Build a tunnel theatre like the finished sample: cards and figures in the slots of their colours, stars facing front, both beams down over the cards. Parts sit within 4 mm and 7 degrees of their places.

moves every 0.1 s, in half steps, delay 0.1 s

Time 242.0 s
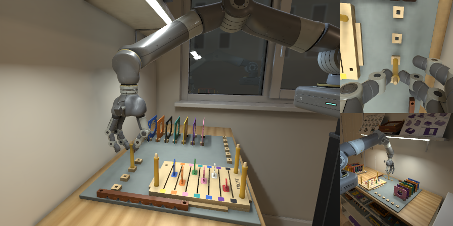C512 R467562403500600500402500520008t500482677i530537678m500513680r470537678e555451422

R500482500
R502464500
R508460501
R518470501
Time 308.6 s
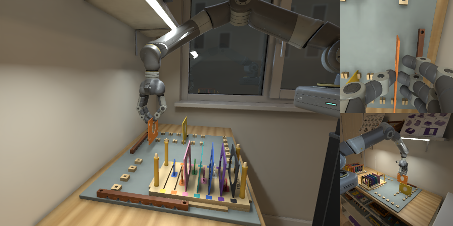C512 R482551452500600501402500520000t500489675i530518678m500510675r470518678e571438449

R536498437
R559498446
R576500453500500500500e539446494
R590500455e546442493
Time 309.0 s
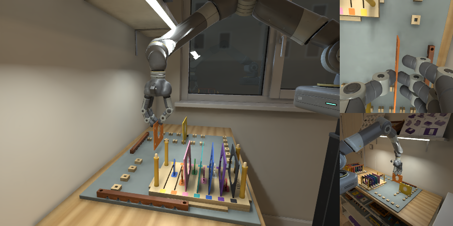C512 R493551440499600502402499520000t500489675i530518678m500510675r470518678e576428445

R592498454e547444487
R584498454500500498500e541452484
R572500456e531462481
R550500449500500498500e520472477
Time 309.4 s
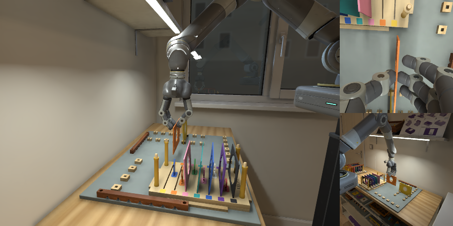C512 R512551430499600502402499520000t500489675i530518678m500510675r470518678e586417441

R530500440e506484473
R509500427e491494468
R493500418502500500500e479502464
R482500406
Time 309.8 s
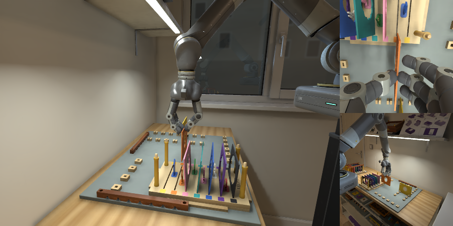C512 R515551414499600503402499520000t500490674i530518678m500511676r470518678e584415434

R478500397
R478500395
R479500400500500500500
R484500421
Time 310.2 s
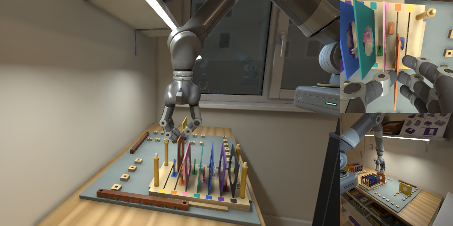C512 R510551390500600504402499520000t500490674i530518678m500511676r470518678e578418423

R489500444
R493508467500500500500
R497514483
R497510493
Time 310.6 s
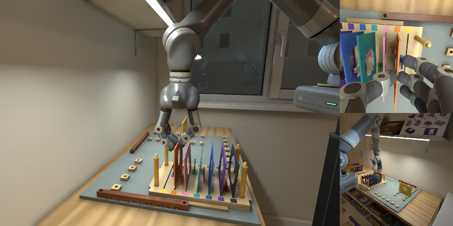C512 R508552383500600504402499520000t500490674i530518678m500511676r470518678e574420418

hold
hold
R507498497508500503500e502496486
R509498495516500504500e505492468
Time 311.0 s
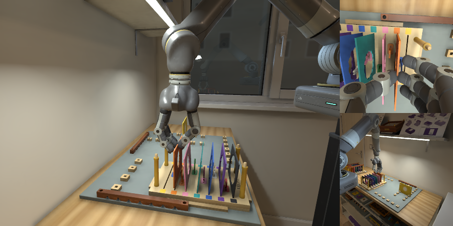C512 R509553383498600508402497520000t500490674i530518678m500511676r470518678e574420417

R507500495512500504500e502496472
R503504496
R502508502502500500500
R500508500
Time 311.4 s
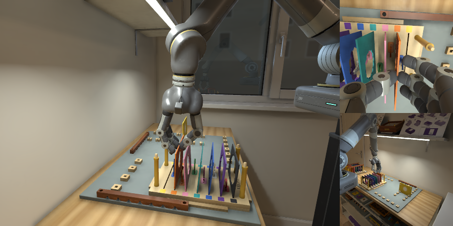C512 R509554383497599512402495520000t500490674i530518678m500511676r470518678e574420413

R501506496
R499504496
R500506502498500500500
R501510504496500501500
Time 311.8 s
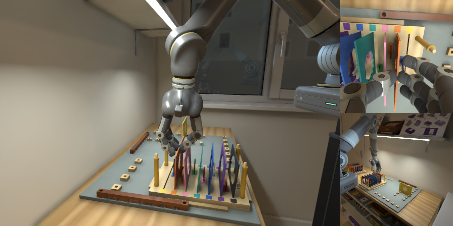C512 R509555382497599512402495520000t500490674i530518678m500511676r470518678e573420413

R503512507494500501500
R503512509494500501500
hold
hold
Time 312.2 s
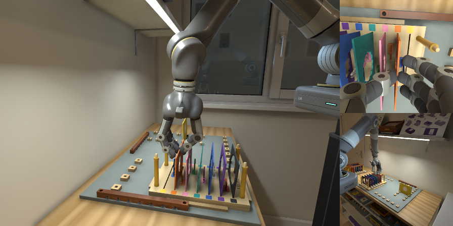C512 R510557383497600508402495520000t500490674i530518678m500511676r470518678e573421416

R500500498
hold
Rt500493501m500506500
Rt500487501m500506499
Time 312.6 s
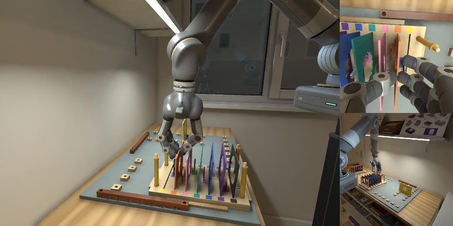C512 R510557383497600508402495520000t500490674i530518678m500512676r470518678e573421416

Rt500486501m500506499
Rt500491501m500508500
Rt500500501m500504502
Rt500505502m500501502
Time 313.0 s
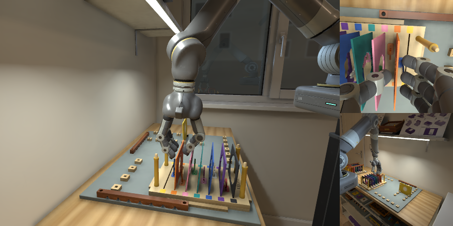C512 R509557383496600508402495520017t500480675i530518678m500520675r470518678e573421416

Rt500509501
Rt500511500
Rt500506500
Rt500499500
